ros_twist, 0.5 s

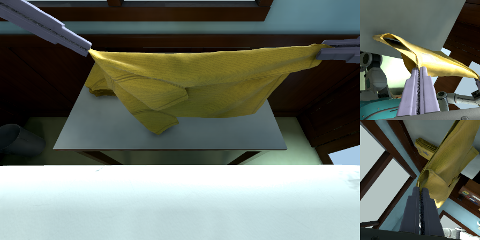R 380 -284 1100, 44 85 -30, -84 27 -47, 3. L 383 185 1106, 6 -71 -70, 55 -56 62, 2. Base. Head 0 60. Camera 136 0 1256, 50 0 -87, 0 -100 0

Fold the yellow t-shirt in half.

right_twist: {linear: {x: 0.077, y: -0.002, z: -0.064}, angular: {x: 0.00, y: 0.00, z: 0.00}}
right_gripper: {position: 0.000}
left_twist: {linear: {x: 0.075, y: -0.001, z: -0.066}, angular: {x: 0.00, y: 0.00, z: 0.00}}
left_gripper: {position: 0.000}
cmd_vel: {linear: {x: 0.000, y: 0.000}, angular: {z: 0.000}}
head: {pan: 0.00, tilt: 0.00}
